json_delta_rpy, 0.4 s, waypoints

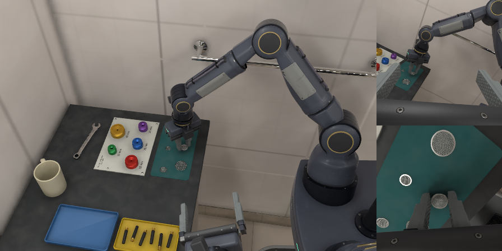R 517 -306 25, 0 0 -100, -86 -52 0, 25. L 439 90 303, 6 -100 -7, -95 -8 30, 110. Camera 468 543 1076, 2 -67 -75, -100 -3 -1

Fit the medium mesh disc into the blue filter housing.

{"right": {"position": {"x": 35.2, "y": -1.1, "z": 21.4}}, "left": {"position": {"x": -0.1, "y": 0.1, "z": 0.0}, "rotation": {"roll": 0.0, "pitch": -0.1, "yaw": 0.0}}}
